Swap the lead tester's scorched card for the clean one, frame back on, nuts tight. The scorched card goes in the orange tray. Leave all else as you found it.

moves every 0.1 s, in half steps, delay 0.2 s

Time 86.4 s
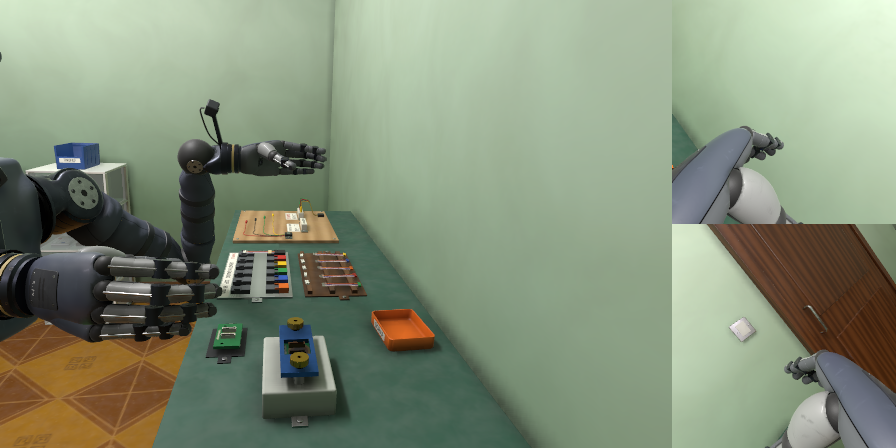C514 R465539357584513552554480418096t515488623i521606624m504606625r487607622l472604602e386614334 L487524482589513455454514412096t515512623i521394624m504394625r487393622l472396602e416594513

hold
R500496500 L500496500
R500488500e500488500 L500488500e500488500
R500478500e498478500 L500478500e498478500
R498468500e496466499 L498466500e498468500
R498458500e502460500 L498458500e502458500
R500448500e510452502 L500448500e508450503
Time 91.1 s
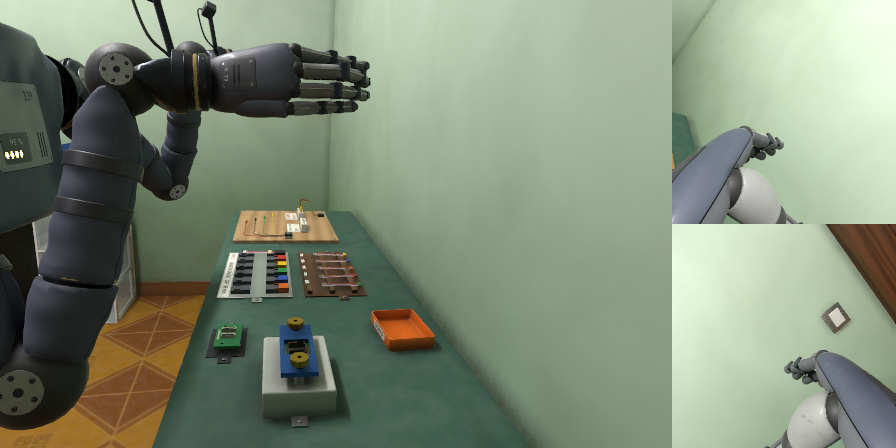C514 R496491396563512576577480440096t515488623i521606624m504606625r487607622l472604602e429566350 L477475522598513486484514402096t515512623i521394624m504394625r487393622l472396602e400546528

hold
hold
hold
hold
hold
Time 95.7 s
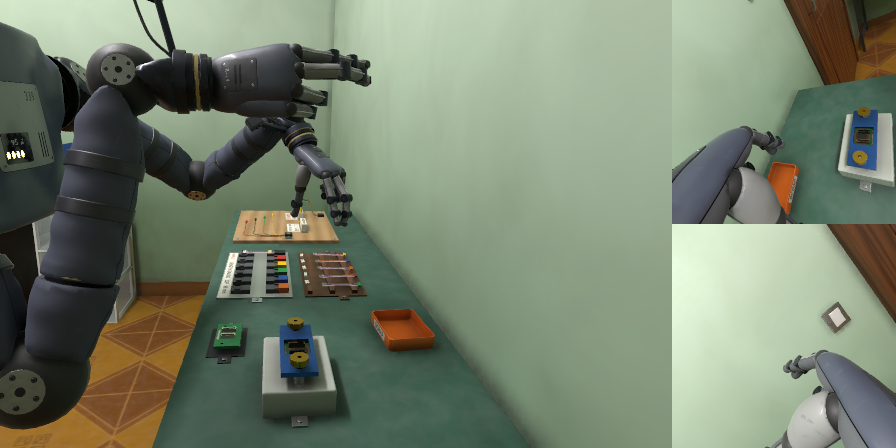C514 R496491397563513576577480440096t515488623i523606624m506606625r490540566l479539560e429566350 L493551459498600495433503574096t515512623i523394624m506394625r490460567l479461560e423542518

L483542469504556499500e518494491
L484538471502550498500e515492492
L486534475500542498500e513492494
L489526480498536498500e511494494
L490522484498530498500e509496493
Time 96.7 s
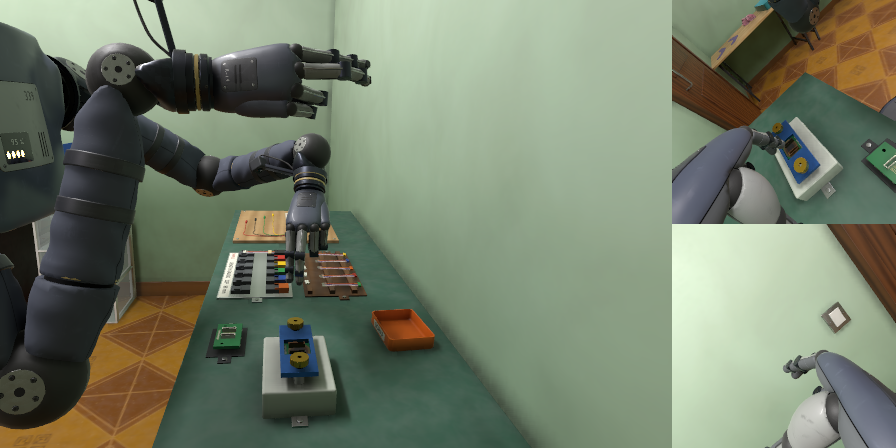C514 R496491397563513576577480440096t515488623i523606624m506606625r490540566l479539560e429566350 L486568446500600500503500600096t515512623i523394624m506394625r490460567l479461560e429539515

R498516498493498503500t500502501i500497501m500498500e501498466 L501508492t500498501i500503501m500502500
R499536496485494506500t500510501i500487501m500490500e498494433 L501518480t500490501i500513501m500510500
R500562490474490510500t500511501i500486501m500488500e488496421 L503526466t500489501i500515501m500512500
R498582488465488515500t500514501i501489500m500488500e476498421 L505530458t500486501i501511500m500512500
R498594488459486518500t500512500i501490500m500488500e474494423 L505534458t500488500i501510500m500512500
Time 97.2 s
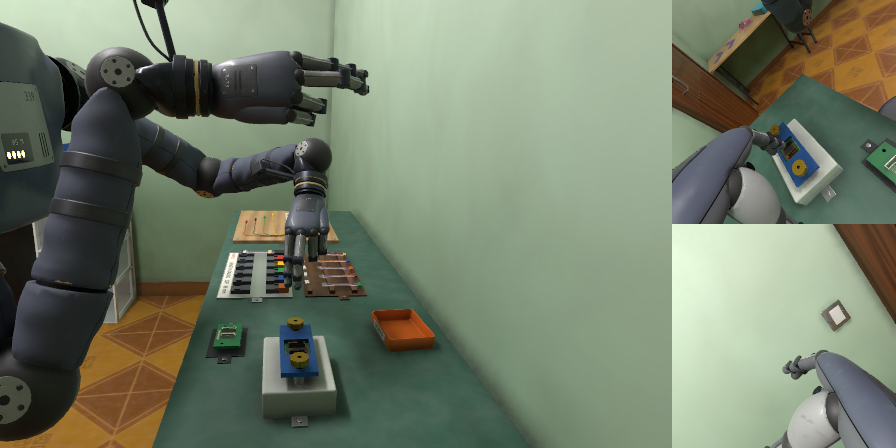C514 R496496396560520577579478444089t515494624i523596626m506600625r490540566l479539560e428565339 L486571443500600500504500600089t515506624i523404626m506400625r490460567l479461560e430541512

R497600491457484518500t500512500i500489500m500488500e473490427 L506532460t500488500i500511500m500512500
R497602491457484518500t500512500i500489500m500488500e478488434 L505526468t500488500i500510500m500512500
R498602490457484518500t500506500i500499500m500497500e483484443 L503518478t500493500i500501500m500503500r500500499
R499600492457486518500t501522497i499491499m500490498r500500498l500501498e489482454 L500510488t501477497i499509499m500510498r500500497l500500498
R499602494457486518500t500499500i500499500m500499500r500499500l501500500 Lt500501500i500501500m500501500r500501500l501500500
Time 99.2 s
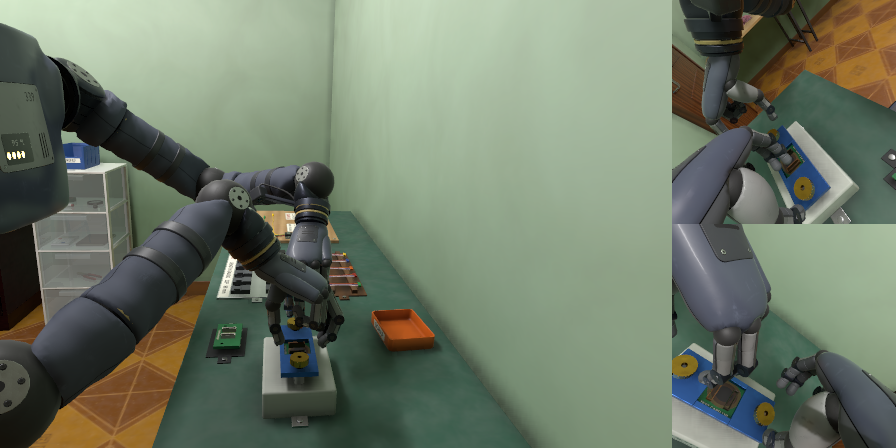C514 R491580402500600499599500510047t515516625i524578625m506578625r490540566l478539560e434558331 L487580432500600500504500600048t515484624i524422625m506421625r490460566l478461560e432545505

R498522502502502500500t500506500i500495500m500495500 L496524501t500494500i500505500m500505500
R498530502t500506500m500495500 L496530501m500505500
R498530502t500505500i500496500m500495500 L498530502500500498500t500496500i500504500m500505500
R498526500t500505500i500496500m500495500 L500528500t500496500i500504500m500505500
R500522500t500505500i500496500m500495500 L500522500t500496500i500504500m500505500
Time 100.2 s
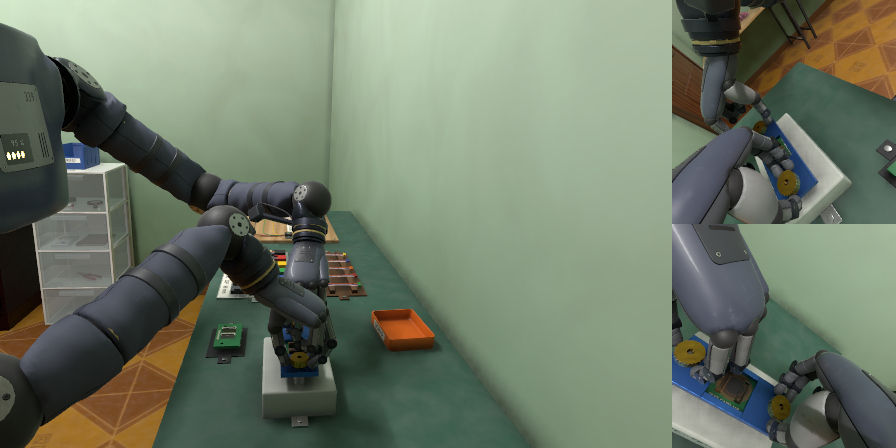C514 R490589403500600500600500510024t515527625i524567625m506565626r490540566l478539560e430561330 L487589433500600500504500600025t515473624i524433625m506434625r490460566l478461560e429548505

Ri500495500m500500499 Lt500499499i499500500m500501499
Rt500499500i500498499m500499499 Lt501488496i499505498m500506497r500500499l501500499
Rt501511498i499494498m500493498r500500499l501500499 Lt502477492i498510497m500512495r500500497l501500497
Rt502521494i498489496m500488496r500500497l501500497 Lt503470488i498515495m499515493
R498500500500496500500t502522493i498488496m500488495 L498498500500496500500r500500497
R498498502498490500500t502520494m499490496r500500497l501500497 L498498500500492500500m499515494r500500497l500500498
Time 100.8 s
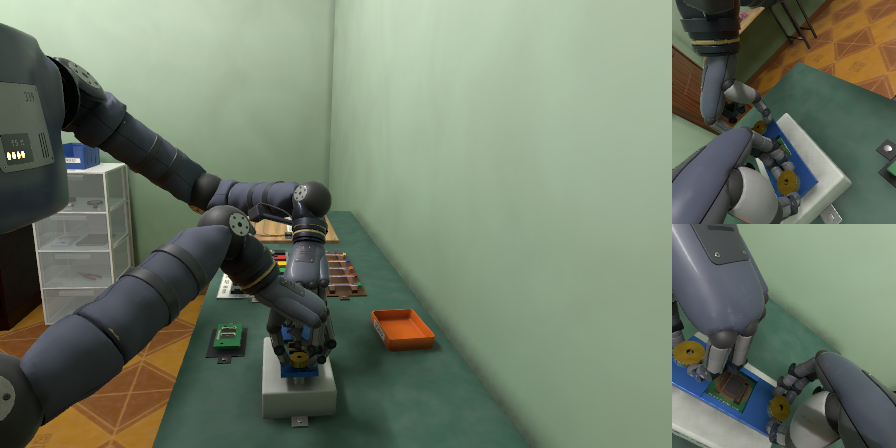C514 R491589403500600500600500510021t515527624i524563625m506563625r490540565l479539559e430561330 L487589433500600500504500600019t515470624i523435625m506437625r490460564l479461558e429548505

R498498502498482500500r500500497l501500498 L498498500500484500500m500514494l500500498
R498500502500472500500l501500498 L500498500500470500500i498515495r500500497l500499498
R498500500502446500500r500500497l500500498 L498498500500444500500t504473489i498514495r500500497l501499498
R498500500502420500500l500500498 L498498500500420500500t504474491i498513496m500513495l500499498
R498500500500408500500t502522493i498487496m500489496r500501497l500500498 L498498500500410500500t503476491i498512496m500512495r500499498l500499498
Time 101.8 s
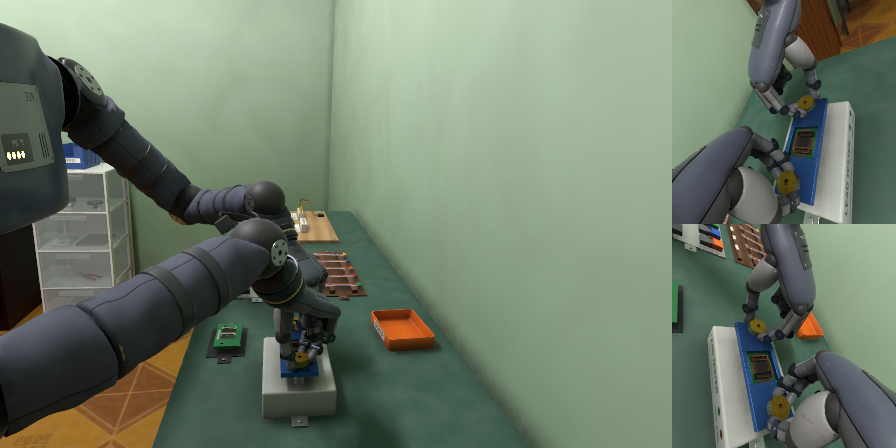C514 R491589403500600499542501591018t515529624i523563626m505561625r490541557l479540552e438545316 L487589433500600500416500555019t514470624i524436625m506437625r490459557l478459551e416559505

R498500498500406500500t501518494i499488496m501491496r499502499l500501499 L500498498502404500500
R498500498500406500500t500517495i499489496m500491496 L500498498502404500500t503480494
R498500498500406502500t500516495i498490497m500492496 L500498498502406500500
R500500498500412502500t500515496i498490497 L500498498502412500500t503478493
R500498498500444500500 L500498498502444500500
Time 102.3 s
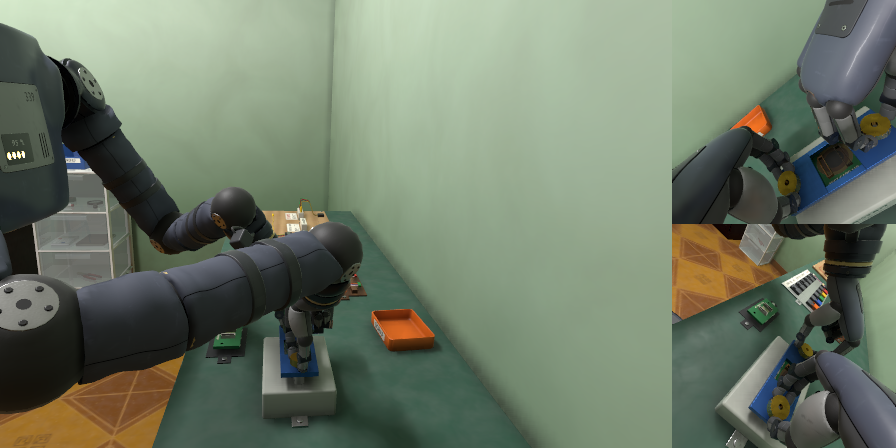C514 R491589403500600500457500590019t515528624i524563625m506562625r490543556l478542551e450539329 L487589433500600499405500470019t515471624i523436625m506438625r490457556l478458551e415569482

Rt501511497i499492498m499493498
Rt501514496i499491497m499492497 L500498498
R500500498498500500500t501517495i499490497m499491496
R500500498t501519494i498488496m500490495
Rt501515495i498491497m500492496 Lt503484495i499507498m500507497
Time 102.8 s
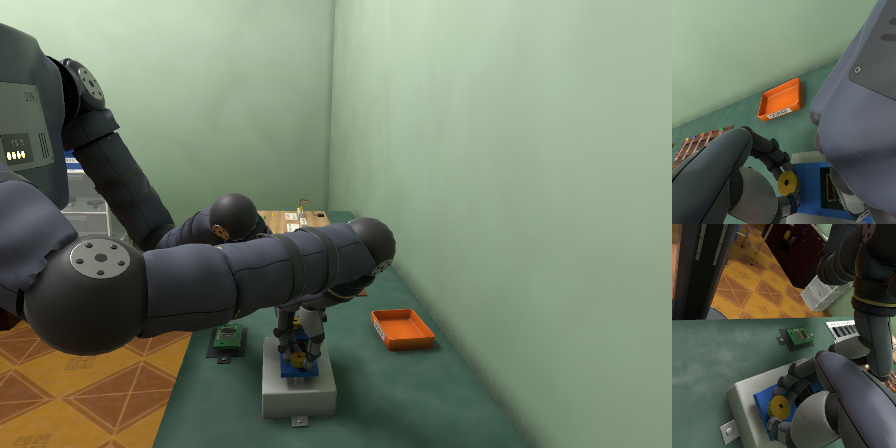C514 R491588403500600501430499571019t514528624i524563625m506562625r490543556l478542551e453537336 L486589433501600500420500440019t514471624i523436625m506438625r490457556l478458551e416570474

R500498498500504498500t500505499i499497499m500497499 L500498498502504500500t501494499i500502500m500502499
R500500498500516498500t500499500i500501500m500501500 L500498498502514500500t500501500i500499500m500499500
R500500498500552500500t500498500i500502500m500502500 L500498498500550502500t500502500i500498500m500498500
R500500498500588500500t500497500i500503500m500503500 L500500498500588502500t500503500i500497500m500497500e487484593
R500500498500604500500t501496500i500504500m500504500 L498500500500604500500t500503500i500496500m500496500
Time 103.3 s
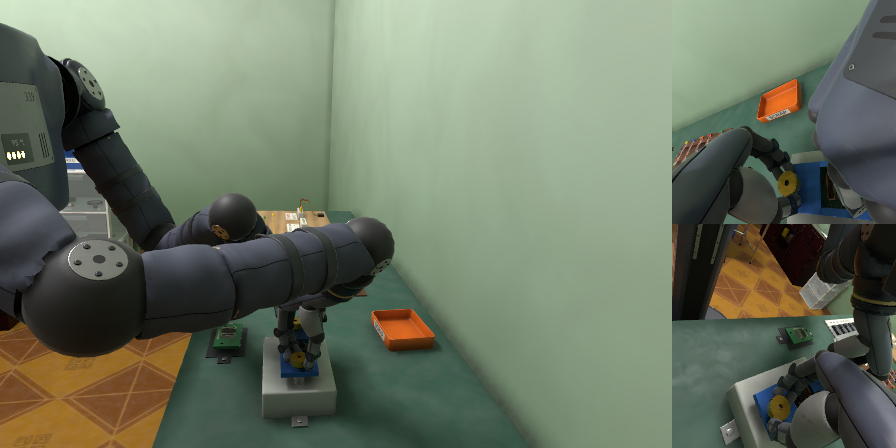C514 R491589403500600500437500577022t514527624i524564626m506564625r490543556l478542551e451539332 L487589433500600500415500448022t515473625i523435625m506436626r490457556l478458551e415570479

R500500500500606498500t501492501i500511500m500511500r500498504l500498504 L498500502500604500500t500509499i500491500m500488499r500502504l500502504
R498500500500602498500t501494500i500511499r500499504l500499503 L498502502500602500500t500507500i500493500m500491500r500501504l500501503
R498498502502596500500i500506500m500506500r500498507l501498506e457528465 L500500502498598500500r500502507l501502506
R500498502502596500500t500499500l501500503 L500500502498596502500l500500503
R500500502500598500500r500500504l500500503 L502500502500598502500i500499500r500500503l500500503
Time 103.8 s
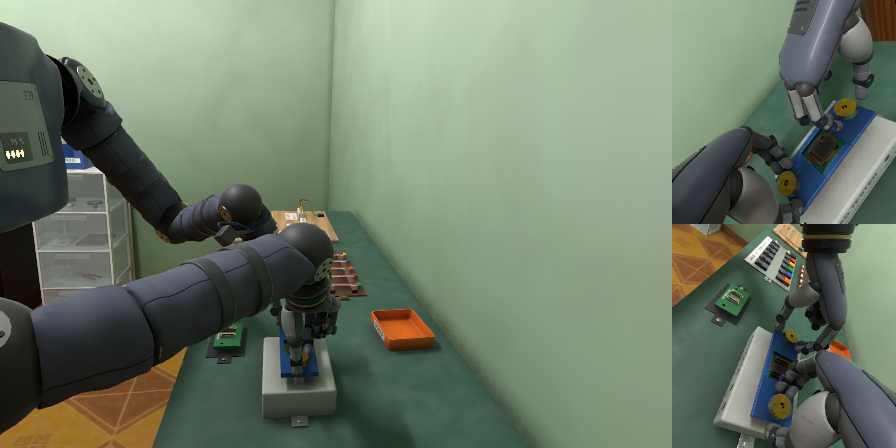C514 R490589402500600499525501597041t515519624i524576625m506575625r490541559l478541554e438545315 L486589433500600501408500538040t515481624i523426625m506425625r490458559l478460554e415560504

R500500502500600500500i500499500r500500502l500500502 L502500502500600502500r500500502l500500502
R500500502500602498500r500500502 L502502502498600502500r500500502
R500500500498604498500 L502502502498604502500
R500500502498608500500r500500502l501500501 L502500500500608502500r500500502l501500501
R500500502500610502500 L502498498500608500500
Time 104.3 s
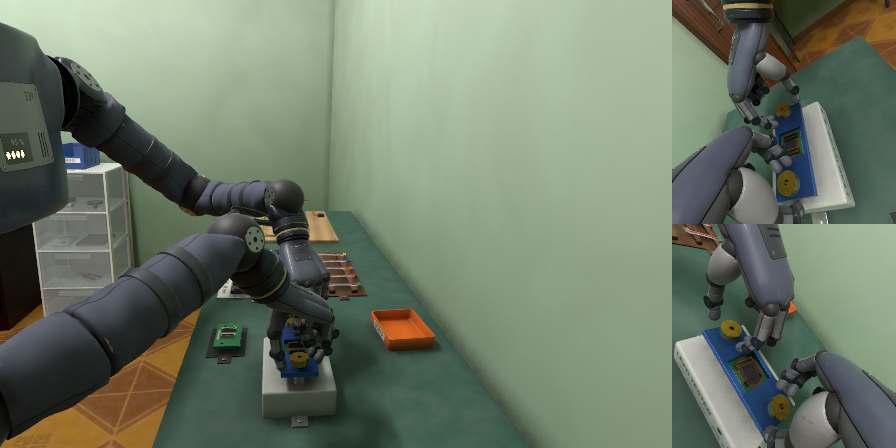C514 R490589403500600500592500538042t515519624i524576626m506576625r490541565l478540558e431558324 L487589433500600501475499597042t515482625i523425625m506425625r490459565l478460558e427547509

R500500500498610502500 L500500498498608500500l500501501
R500500500498592502500l500499501 L500498498498592500500
R497502504498550500500 L500498500500550500500
R496502501 L500500500502516500500
R496500499498502502500 L498500500
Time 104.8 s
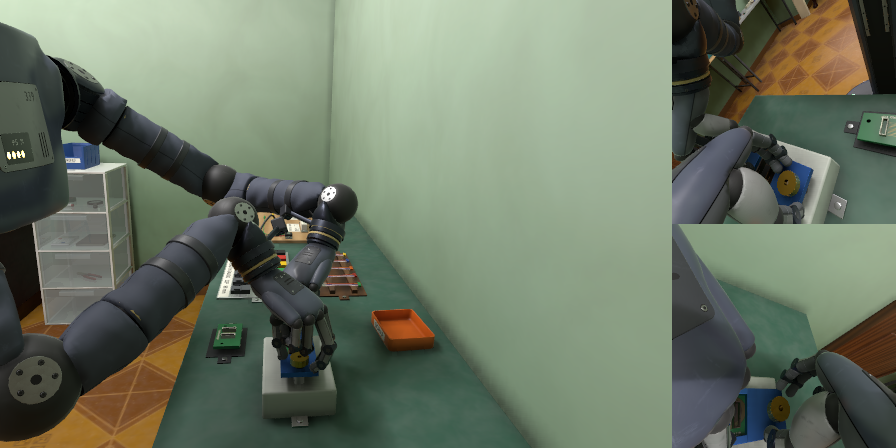C514 R491588403500600501587501450042t515519624i524575626m506576625r490541566l479539560e430565349 L487588433500600499561500579042t515482625i523425625m506425625r490459566l478461560e442541495

hold
hold
Rt500507500i500493500m500493500 Lt500493500i500506500m500507500
R500500502500498500500t500512500i500488500m500488500 L500502500500498500500t500487500i500511500m500512500
Rt500512500i500488500m501488500 Li500511500m500512500
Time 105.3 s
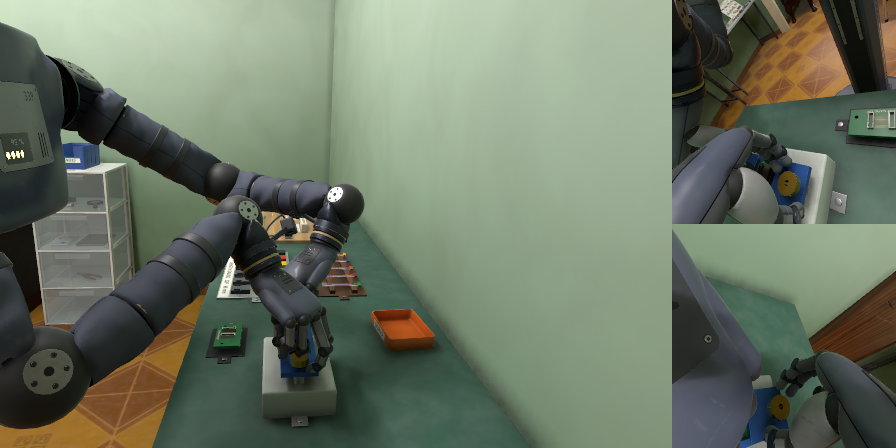C514 R490588403500600500585500448041t515519624i524575626m506575625r490541566l478539560e430565349 L487588433500600500563500577042t515482625i523425625m506425625r490459566l478461560e442540494

R500500500500498500500t501505499i499497499m500498499r500500499l501500499 L500500500500498500500t501496499i500501500m500502499r500500499
R500500500500496500500t501509497i499496498m500496497r500500497l501501498 L500498500500496500500t501492498i500503499m500503498r500500498l501499498
R500500500500488500500t502515495i499493498m500493497l501500497e505496483 L500500502500488500500t501485495i499505498m500506497r500500497
R500500498500452500500t501515495i499492498r500500497l501500497 L498500500500452500500t501484495i499507498m499508497r500500497l501499497
R500498498500412500500m500493498r500500497l501500497 L498498500500412500500i499507498m499509497r500500497
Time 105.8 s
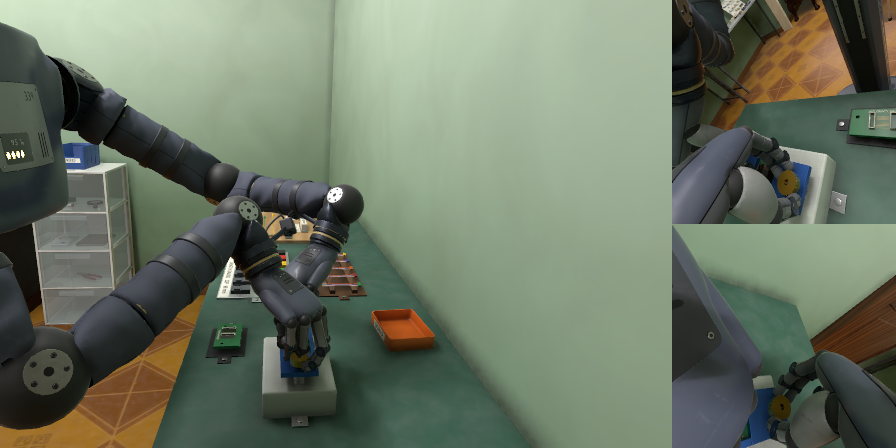C514 R490589403500600500587500451021t515530624i524566625m506566624r490541565l479539558e430564347 L487589433500600500561500579022t515471624i524434625m506434625r490459565l479461559e441541495

R500498500500394500500t501515496r500500497e503470391 L498498500500394500500r500500497l500500498
R500498500500390500500r500500497l500500498 L500498500500392500500r500500497l500500498
R500498498502392500500r500500497l500500498 L500498500500394500500r500500497l500500498
R500498498502394500500 L498498498498396498500e437546512
R500498500502398500500t500515496r500501497l500501498 L500498498498398498500r500499497l500499498e441560487
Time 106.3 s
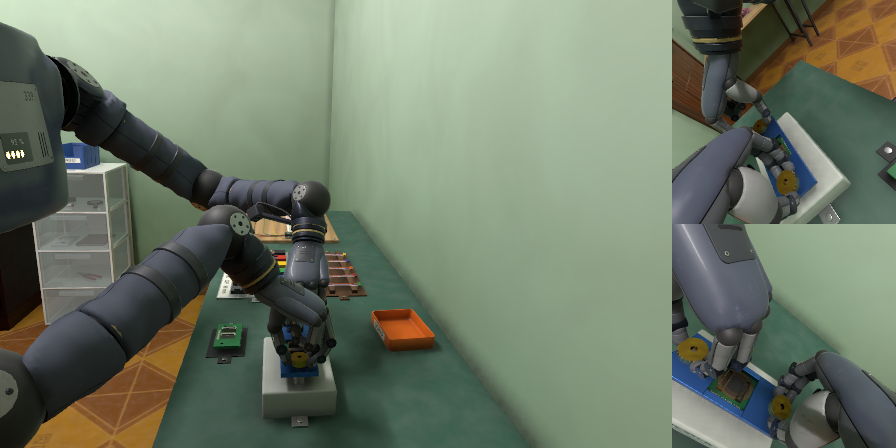C514 R490589403500600499595501532019t516530624i524564625m506565625r490540560l479539555e432556323 L487589433499600501482499598020t515470624i524435625m506435625r490459561l479460555e425548510

R500498500502400500500 L500498500500398500500
R500500500502402500500 L500498498500400500500
R502500498502404500500t500515495r500501499l500501499e541454506 L500498498500404500500t502485496r499499498l500499498
R502498500502402500500 L502498500500402500500
R502498500502396500500 L502498500502396500500
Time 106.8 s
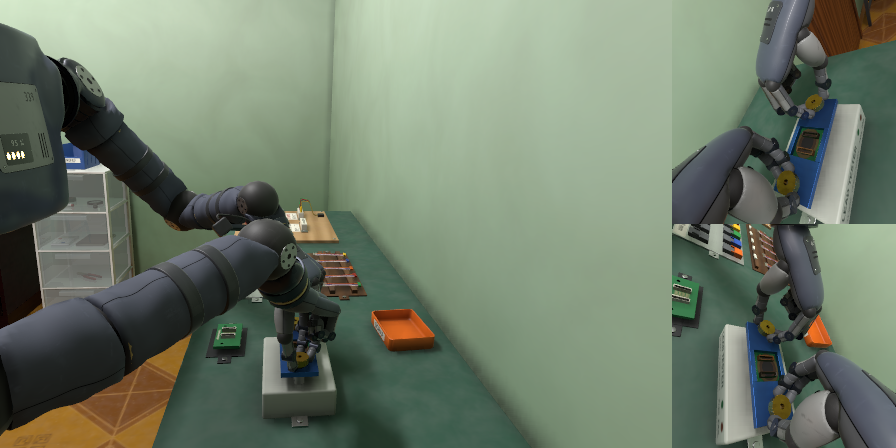C514 R490589403500600499530501595019t516530624i524565625m506565625r490541557l479540552e441543316 L486589433500600500410500543020t514470624i523436625m506435625r490459557l478459553e414562501

R502498500502392502500t499514496r499501499l500501499 L502498498502392500500
R502498500500390502500 L502500498502390502500e523518392
R500498502500410500500 L500498500502410502500
R500498502500454500500 L500498500504454501500
hold
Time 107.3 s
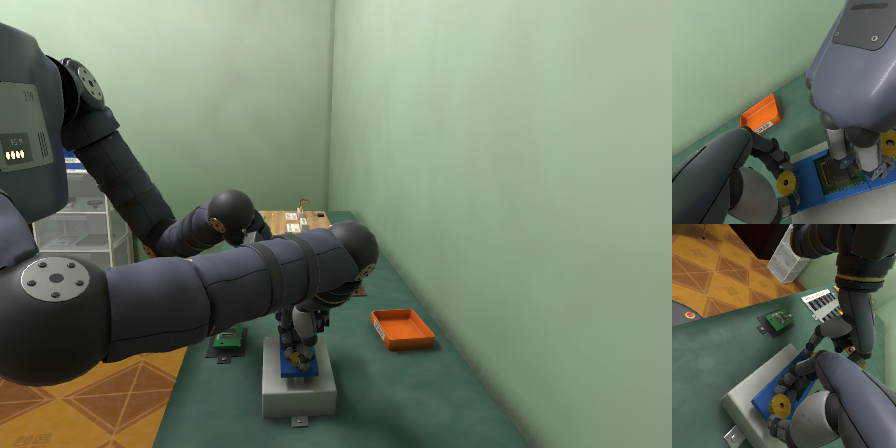C514 R491588403500600500439500579019t516530624i524565625m506565625r490542556l478542551e453536333 L486589432500600499413500450020t514471624i523436624m506436625r490458556l478458551e415570476

R498498502498498500500
hold
R500498500500502500500t499508498i499496499m500496499 Lt501491498i500503500m500504499
R500498500500506500500t500501500i500499500m500499500 L500498500500504500500t500499500i500501500m500501500
R500500500500526500500t500499500i500501500m500501500 L500498500500528500500t500501500i500499500m500499500
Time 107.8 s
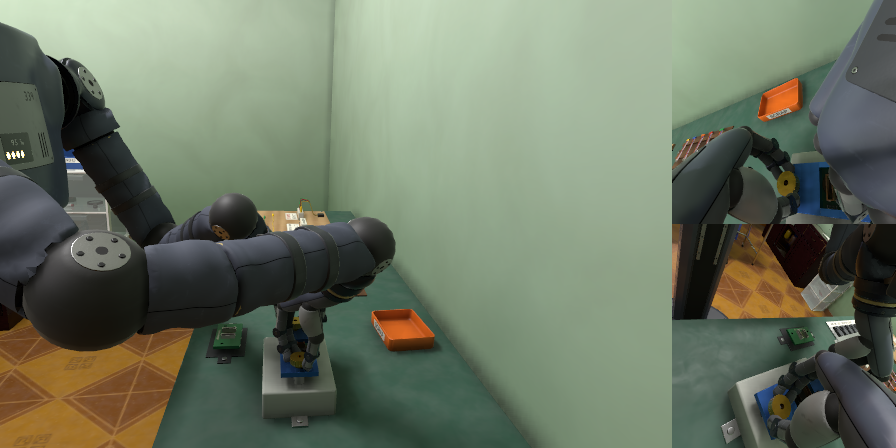C514 R491588403500600500430500571019t516530624i524565625m506565625r490542556l478542551e453536335 L487589432500600500420500441020t514471624i523436624m506436625r490458556l478458551e416570474

R500500500498566500500t500498500i500503500m500503500 L500500502500568502500t500502500i500497500m500497500
R498500500498596500500t500497500i500504500m500504500 L498500502500596502500t500503500i500495500m500496500e488480601
R498500500500604500500t500492500i500507500m500507500r500499502l500499501 L498500502500604500500t500507499i500492500m500492500r500501502l500501501
R498500502502604500500t500491500i500506500m500507500r500499504l500498504 L498500502500604500500t500508500i500493500m500492500r500501504l501502503
R498500500502600500500i500505500l501497504e455526452 L498500502498600500500t500505500i500495500r501503504l501502506
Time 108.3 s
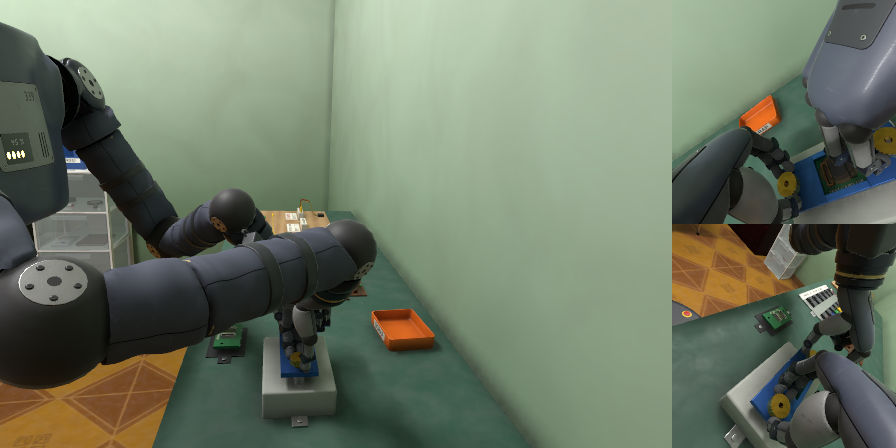C514 R491588403500600499476501597027t515527624i524569625m506569625r490542556l478542551e445540321 L487588433500600501401500490028t515475625i524432625m506432625r490458556l478458551e414566493

R498500500500596500500t500497500r500499506l501499505 L500500500498598500500t500502500i500497500r500501506l500500504
R498500502500594500500m500501500 L500502500498596502500l500500502
R500500502500594498500r500499505l500500503 L500500502498596502500r500499503l500500502
R500500500500598498500r500500502 L502500502498598502500r500500502
R500500500500602500500r500500502l500500502 L502500500498600500500r500500502
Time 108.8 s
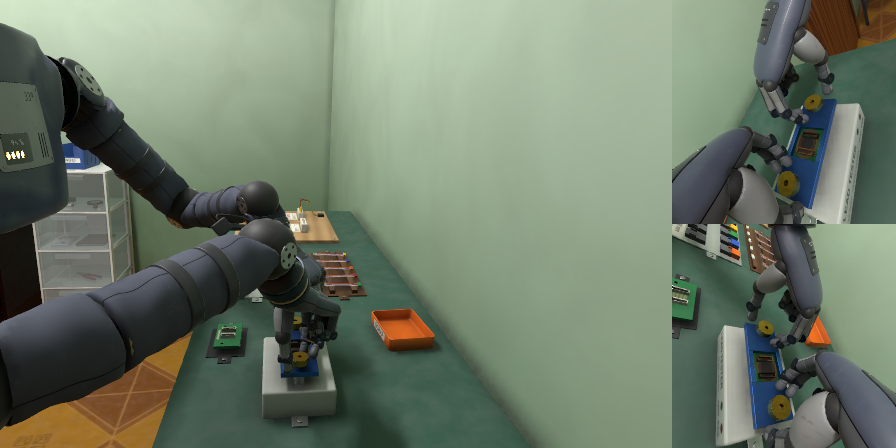C514 R490588403500600500562500578041t515519624i524575625m506575625r490540563l478540557e435548315 L486589433500600501432499573041t515481624i524425625m506425625r490460563l478460556e420553510

R502500500500606500500 L502500500498604500500r500500502l500500501
R500502500498608502500l501500501 L500500500500608502500
R500502500498610502500 L500498500500610502500l501500501
R500502502498610502500 L500498498500610500500
R498502502498582502500 L500498498500580500500
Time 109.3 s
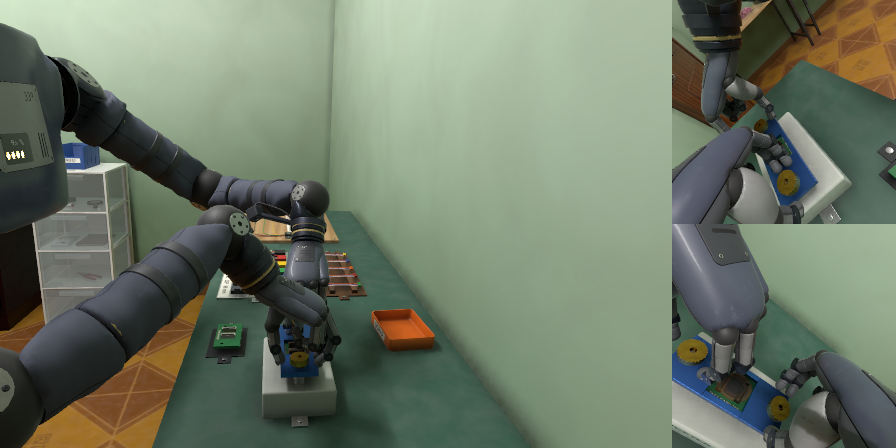C514 R491588403500600501600500493041t515519624i524575625m506575625r490540566l478539559e432561336 L487589433500600501521499598041t515481624i524425625m506425625r490460566l478460558e435544502

R496502501496536501500 L500498500500536500500l500501501
hold
hold
R498500500500500500500t500501500i500499500m500499500 Lm501501500
Rt500509500i500491500m500491500 Lt500491500i500508500m501509500
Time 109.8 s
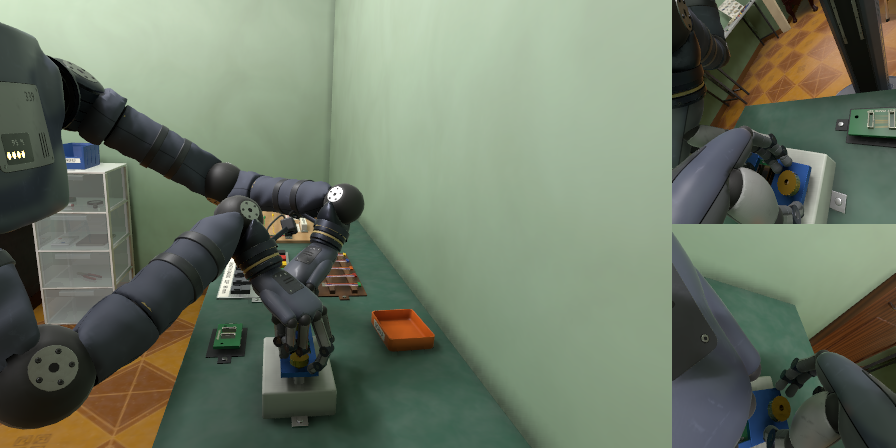C514 R490588403500600500586500448041t515519624i524575625m506575625r490540566l479539559e432563348 L487588433500600500563500577041t515481624i524425625m506425625r490460566l479461560e442540495

Rt500512500i500488500m500488500 L500502500t500488500i500511500m500512500
R500500502500498500500t500505500i500494500m500495500 Lt500489500i500511500m500511500
Rt500505499i499497499m500498499r500500499 L500500500500498500500t500497500i500504500
R500500500500496500500t501510497i499497499m500496498r500500497l500500498 L500500500500496500500i499500500m500502499
R500500500500488502500t501517495i499492498m500491497 L500500500500488500500t501492498i499502499m500504498r500500498l500499498
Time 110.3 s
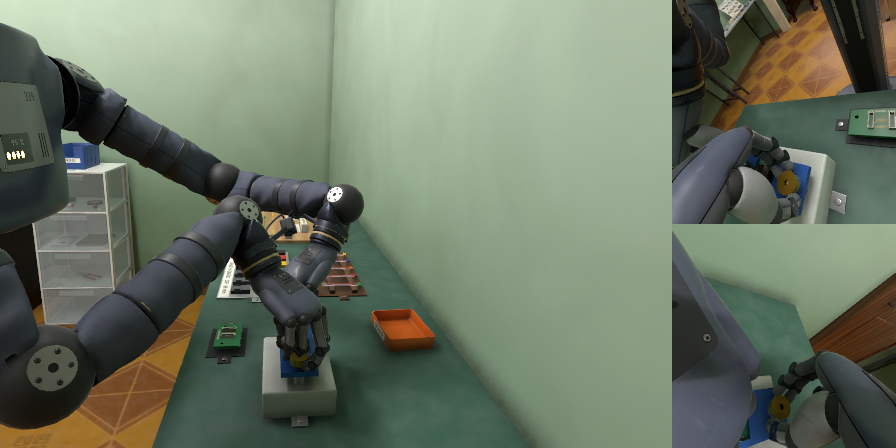C514 R490588403500600500586500449024t515527624i524566625m506566625r490540566l479539559e432563347 L487588433500600500563500578022t515472625i524435625m506435626r490460566l479461560e442541494

R500500498500452502500t501513497i499493499m500493498r500500497l501500497e504488446 L500500502500450500500t502485496i499506499m499507497r500500497l501500497
R500500498500412500500r500500497 L500500500500412500500t502484495i499507498m499508497l501499497
R498498498500394498500t501515496i499494498l501501498 L498500500500394500500t502484495i499509498m499509497r500500497l501499497
R498500498500392500500t500516495m500494498r500500497l500501498 L498500500500392500500m500509497r500500497
R500500498502392500500l500500498e510448408 L498500500498392500500t503485496r500500497l500500498
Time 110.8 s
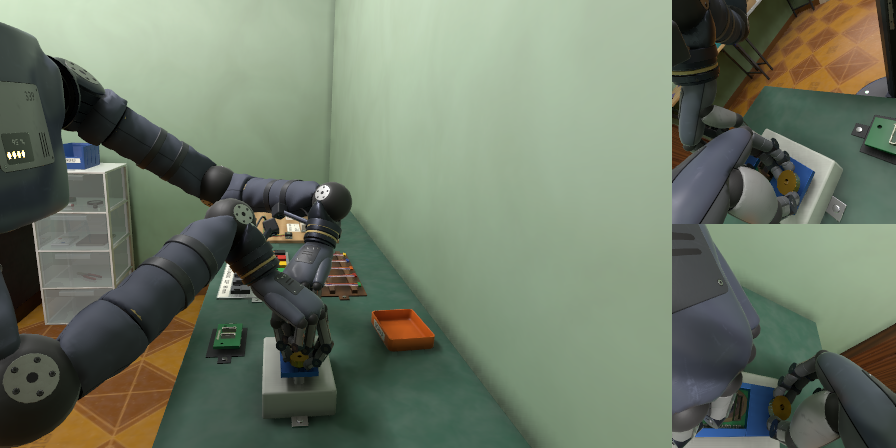C514 R490588403500600499600500492019t516529624i523564625m506564625r490540562l479539556e432560331 L487589433500600501522499598019t514470624i523435625m506436625r490460563l479460557e432545505

R500500498502394500500r500501497l500500498 L498500498498396500500r500500497l500500498e437546514
R500500498502398500500 L498500500498400500500e441558487
R500500498502404500500r500501498l500501498 L498500500500402500500t504484495r500499497l500499498
R502500500502406500500 L500500498500404500500
R502500500502408502500t499514496r500501498 L500500498500406498500
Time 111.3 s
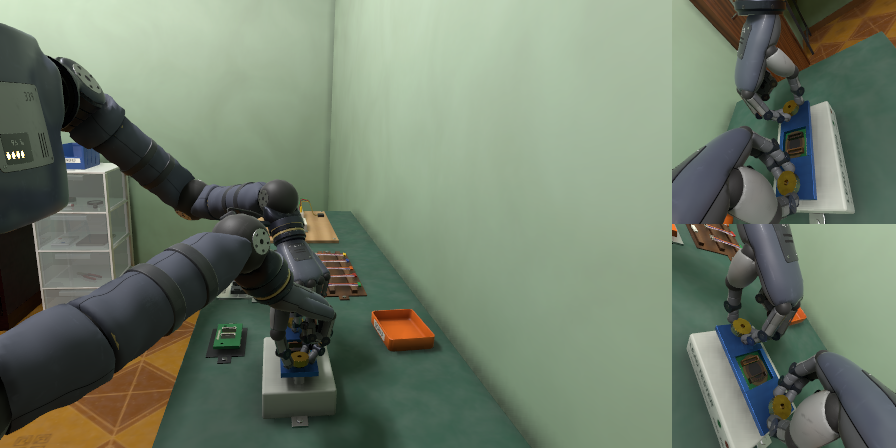C514 R490588403500600499562501578019t516530624i523564625m506565625r490541558l478540553e437545314 L486589433499600500432500573019t513470624i524435625m506437625r490460559l479460554e417556507

R502498500502408502500 L500500498502406498500r500499499l500499498
R502500500500402500500r500501499l500501499 L500500498502402500500
R502500500500396500500 L500500498500396500500
R502500500500394500500 L500500498500392500500r499499499e518522398
R502498502502402502500 L500500498502402500500
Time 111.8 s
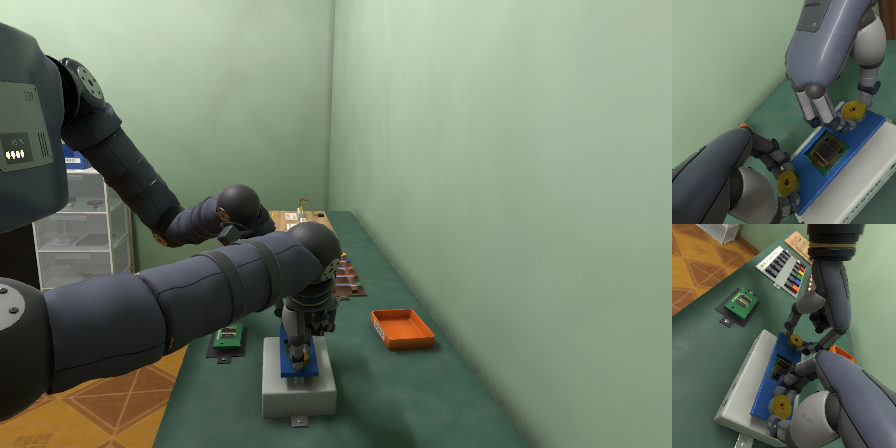C514 R490588402501600499479501598019t516530624i523564625m506565625r490542556l478542551e448538323 L486589433500600500400500493019t514470624i524436625m506437625r490459557l478458551e413568487

R502498502500440502500 L500498498502440500500
R500498502500478500500
hold
hold
hold
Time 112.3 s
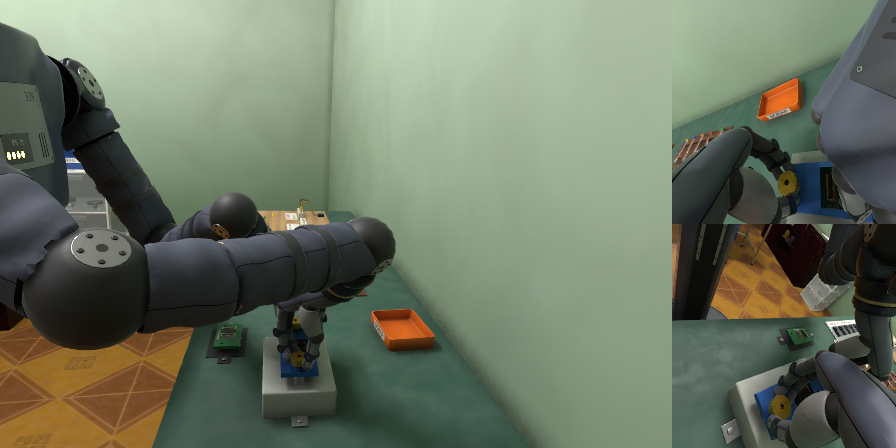C514 R491588402500600501429500571019t516530624i524564625m506565625r490542556l478542551e454535334 L486588433500600500420500441019t514470624i524436625m506437625r490458556l478458551e416570474

Rt499514496r500501499 Lm500507497r500499500
R500500502500504500500t499507498i500497499m500497499 L500500498500502500500t502492498i499504499m500503499
R500500502500514500500t500499500i500501500m500501500r500499500 L500500498500514500500t500501500i500499500m499500500r500501500
R500500500498550500500t500499500i500502500m500502500r500499501e481508454 L500500500500552500500t500502500i500498500m500499500r500501500e495492556
R500500500498588500500t500498500i500503500m500503500 L500500500500588500500t500503500i500497500m500497500
R498500500500604500500t500497500i500504500m500504500 L500500500500602500500t500503500i500496500m501496500
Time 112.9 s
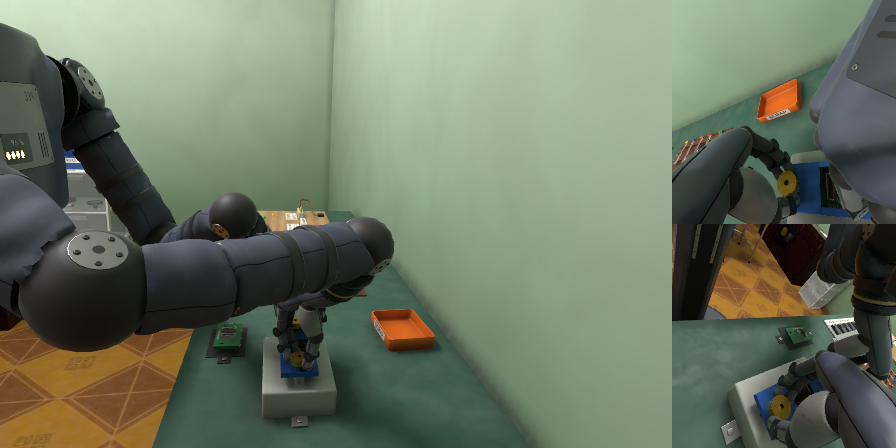C514 R491588403500600500436500577022t516528624i524565625m507566625r490542556l478542551e452536330 L486588432500600500414500448022t514472624i524434626m506436626r490458556l478458551e416569480

R498500500502604500500t500491500i500509500m500508500r500499502l500499502 L498500500500604500500t500508500i500492500m500490500r500501502l500501502
R498500500502600500500i500507500r500499504l500499503 L500498502498600500500t501508500i500493500m500491500r500501504l500501503
R498500500500594500500l501498506e461522464 L500498502498594500500t501506500l501502506
R498500502500592500500r500499506l501499504 L499500504498592502500t501502500r500501506l500501504
R500500500500594500500l500500503 L500502502500594502500
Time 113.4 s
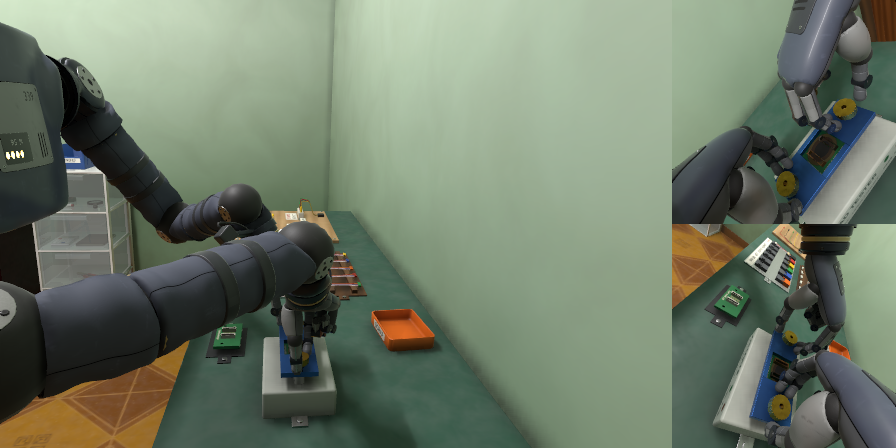C514 R490588403500600499524501597039t515520624i524574625m507574625r490541559l478541553e440541314 L486588432500600501407500537040t514481624i524426625m506426626r490459559l478459553e416560504

R500500500500596500500i500501500r500500504l500500502 L502500502498596500500r500500504l500500502
R502500500500600500500r500500502 L502500502498598500500r500500502
R502502500500604500500r500500502 L504500503500602502500r500500502
R502502500498606500500l500500501 L504500501500606502500l501500501
R500502500498608500500 L502498500498608500500
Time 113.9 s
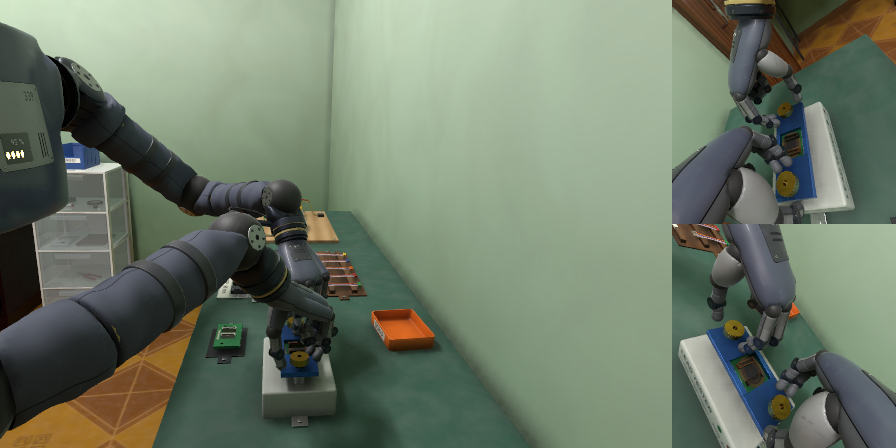C514 R490588403500600501591500542041t515519624i524575625m507575625r490540565l478540558e434553321 L486589433500600501471499596042t515482624i524425625m506425626r490460565l478460558e427547509

R500502500498610500500l501499501 L500498500498610500500l500500501
R498502502498600502500 L500498500500600500500
R496500501496560501500 L500498498500560500500
R496502499496522501500
R498502498498504502500 Ll501501501
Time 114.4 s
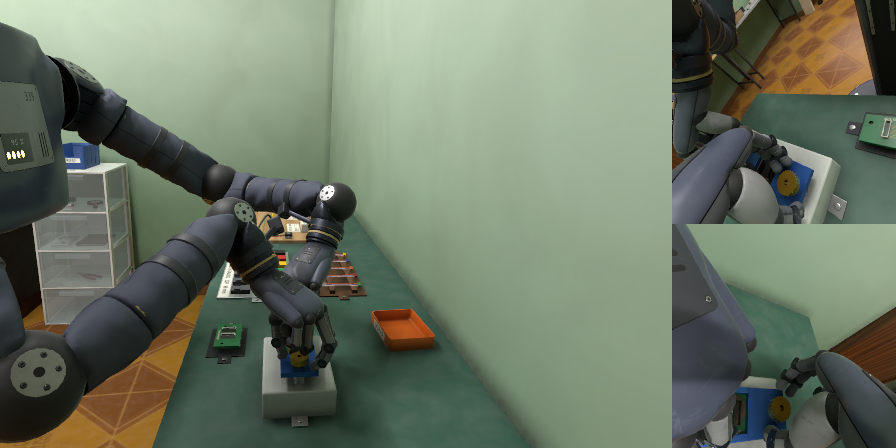C514 R491588403501600501588500452041t515519624i524575625m507575625r490540566l479539559e433562346 L487588433500600500561500579042t515482624i524425625m506425626r490460566l478460559e442540495

R500500500
Rt500504500i500496500m500495500 Lt500495500i500505500m500506500
Rt500511500i500489500m500488500 Lt500488500i500512500m500513500
R498500500500498500500t500511500m500488500 Li500512500
Rt500501500i500501500m500499500 L500500502500498500500t500494500i500506499m500506499
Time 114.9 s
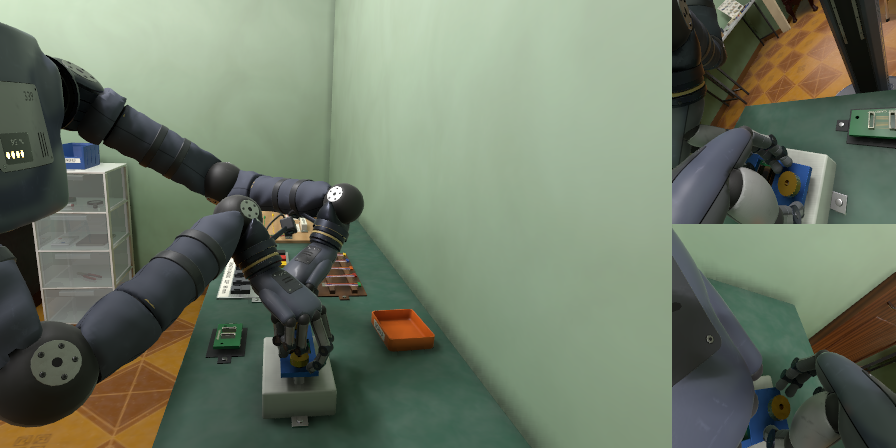C514 R490588403500600500585500448037t516521624i524573625m507572625r490540566l479539559e434562346 L487588433500600500563500578036t515479624i524428626m506428626r490460566l479461560e442540494

R498500500500498500500t500504499i499499500m500499499r500500499l500500499 Lt500501500
R500500500500496500500t500510497i499497499m499496498r500500497l500500498 L500500502500496500500t501494498i499504499m500505498r500499499l500500499
R500500500500484500500t501515496i499492498m499492497l501500497e505492481 L500500500500484500500t501488496i499507498m500508497r500500497l500500497
R500500500500446500500t501511497i500495499m500494498r500500497 L500500500500446500500t502484495i499509498m500509496l501500497
R502500500500410500500r500500497l501500497 L500500500500410500500r500500497
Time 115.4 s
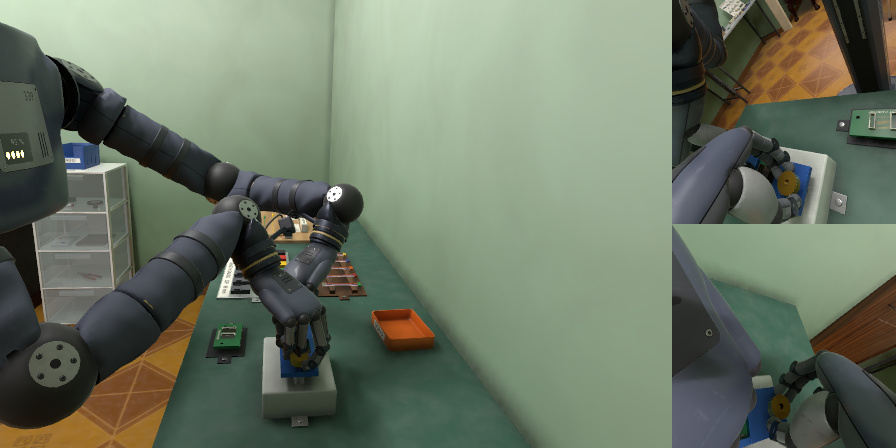C514 R490588403500600500587500451021t515529623i523566625m506565625r491540564l479539558e434561344 L487588433500600500561500580021t515472624i524436625m506435626r490460566l479461559e441541496

R500498500500394500500t501512497i499495499 L500500502500394500500m499509497r500500497l501499497
R500500500500392500500t501514496i499494498m500494498r500500497l500500498e506454400 L500500502500392500500r500500497
R500500500502394500500r499500497l500500498 L500500500500394500500r500500497l500500498e437530541
R500500500502396502500t500514496i499493499m500493498 L500500500498396500500r500500497l500500498e438548511
R500500500502398500500r500501498l500501498 L500500500498400498500
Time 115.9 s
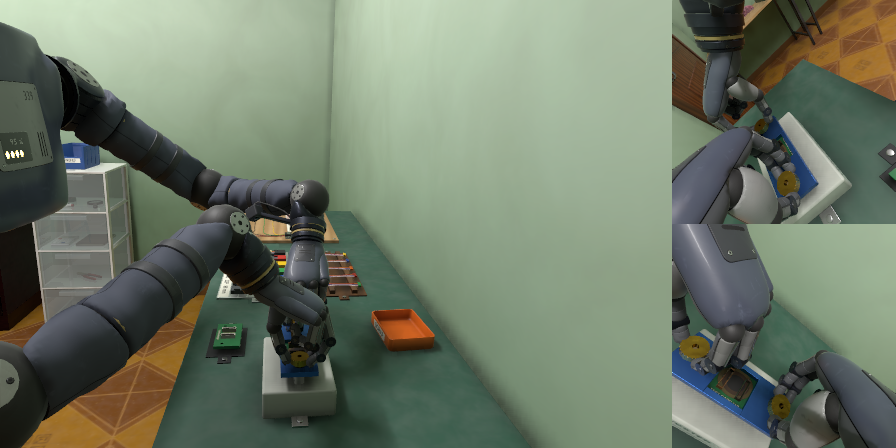C514 R490588403500600499594500534020t516530623i523565625m506564624r491540560l479539554e435552319 L487588433500600501480499598020t515471623i524437625m506436625r490460561l479460555e425548510

R500500502502402500500 L498500500500402500500
R500500500502406500500 L500500500500406500500r500499498l500499498
R500500500502408500500r499501499l500501499 L500500500500408500500
R500500500500408500500 L500500500502406500500
R500500502500402502500 L500500500502402500500r499499499l500499499
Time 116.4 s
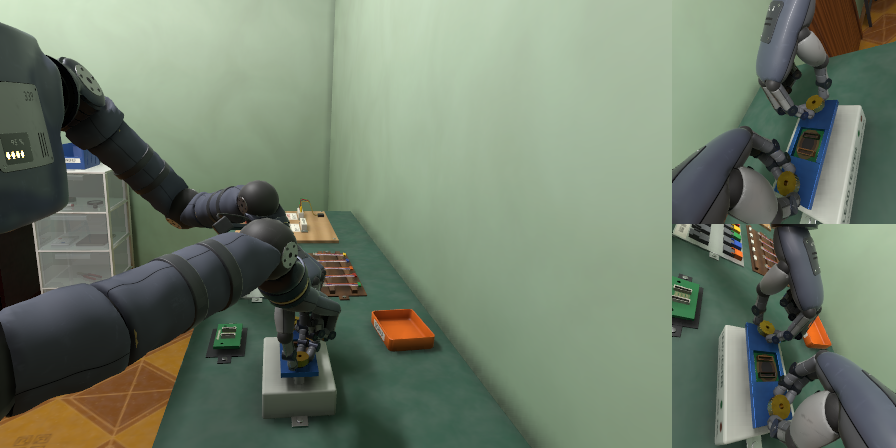C514 R491588402500600500530500595019t516530623i523565625m507564625r491540558l479540552e442539314 L487588433500600499410500544019t515471624i524437625m506436625r490460558l479460552e415561502

R500500502500396502500r500501499l500501499 L500500500502398500500
R500500502500392500500 L500500500502394502500e517522393
R498500502500404500500 L500500500502404500500t501485496r500498499
R498500500500446500500r500502499 L498498498502444500500
R498498500500482500500 L498498500
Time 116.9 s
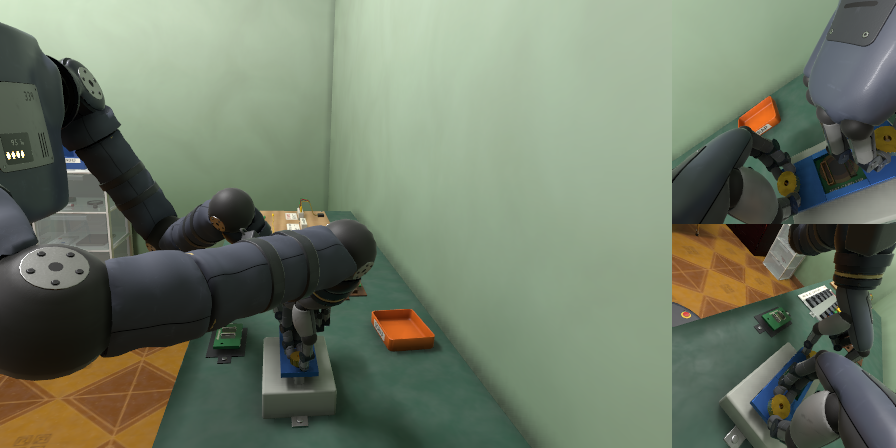C514 R491588403500600500441500581019t515530624i523565625m507564625r490542556l478542551e454534333 L487588433500600499411500454020t515471624i524437625m506437625r490459556l478459551e416569477

hold
R498500500
R498500500500502500500t500510498i500496499m500496499 Lt501490498i499505499m500506498
R498500500500506500500t500502500i500499500m500499500 L498500500500504500500t500498500i500501500m500501500
R498500500500520498500t500499500i500501500m500501500 L498500500500520500500t500501500i500499500m500499500e502496527
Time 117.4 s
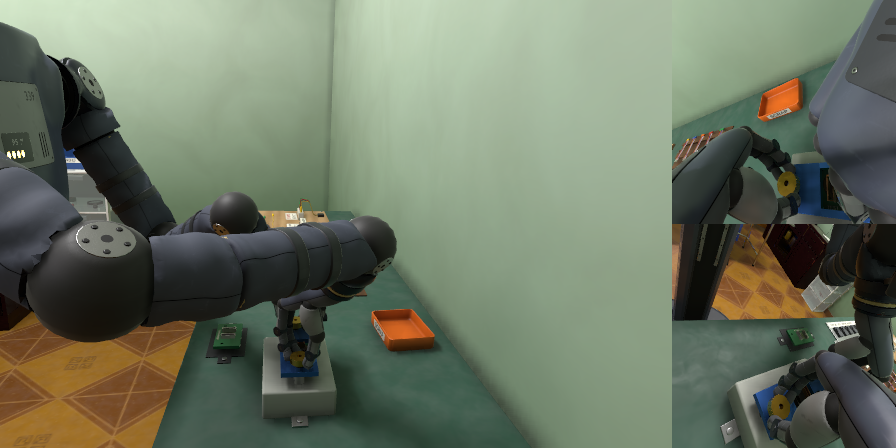C514 R491588403500600500430500571020t515529624i523565625m507564625r490543556l478542550e454533335 L487588433500600500420500440020t515472624i524437625m506437626r490457556l478459551e416569474

R498500500498558498500t500498500i500503500m500502500e476510444 L500500500500560500500t500502500i500498500m500498500
R498500500500592500500t501497500i500504500m500504500 L500500500500592500500t500503500i500497500m500497500
R498500500502604500500t501495500i500506500m500507500r500499501l500500501 L498498502500602500500t499505500i500493500m500493500r500501501l500500501
R500500500500600500500t500493500i500507500m500509500r500498504l500499503 L498498502500600500500t500508500i500490500m500490500r500502504l500501503
R500498500500594500500r500499503l501497504 L500498500498596500500t500506500r500503505l501503504
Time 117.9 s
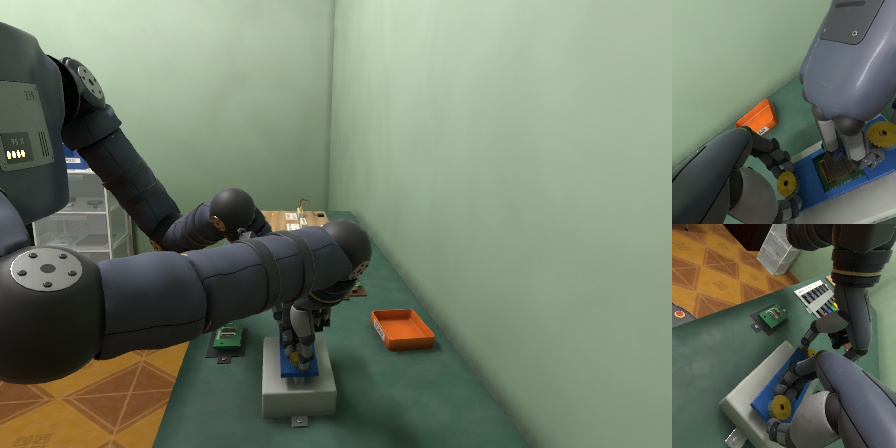C514 R490588403500600499481501598029t515525624i523569625m507569625r490543556l478542551e447537320 L486589433500600501400500495028t515476624i524433626m506432626r490457556l478459551e415566492

R500498502502590498500t500496500r500498506l500499504e465520464 L502500500498590500500r500501506l501502505
R498500502502588498500r500499504l500499502 L502500502498588500500l500501503
R500500502500590500500i500501500r500500504l500500502 L500498502498590500500r500501503l500500502
R502498500500592500500r500500503 L502498500498592502500m501500499r500500502l500500502
R500500500500598500500l501500502 L502498500498596502500r500500502
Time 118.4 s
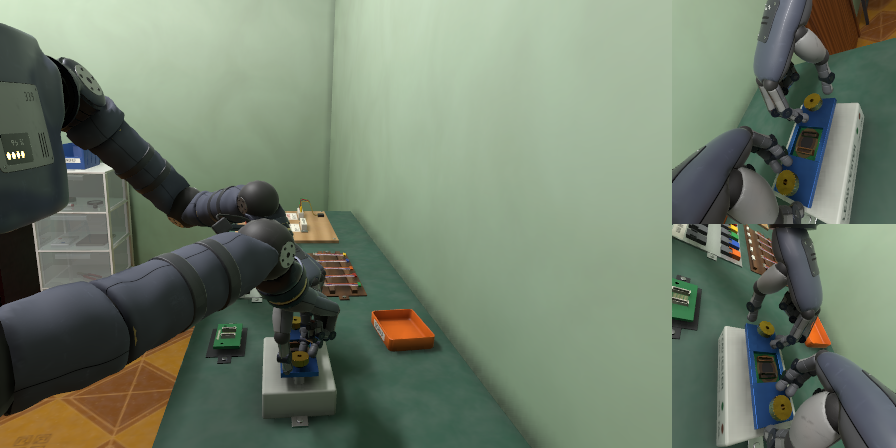C514 R490588403500600500562500579041t515519624i523575625m507575625r490541563l478539555e439543313 L486589433500600501431499572042t515482624i524425626m506424626r490460563l478461556e419554509

R502502500500602500500r500500502 L502498500498602500500r500500502l501500502
R502500500498606500500r500500501l500500502 L502498500498606500500r500500502l501500502
R500500500498610500500l500500502 L502498500498608502500
R500502502498610500500 L502500498498610502500
R500502502498602502500e506524606 L502500498500602500500
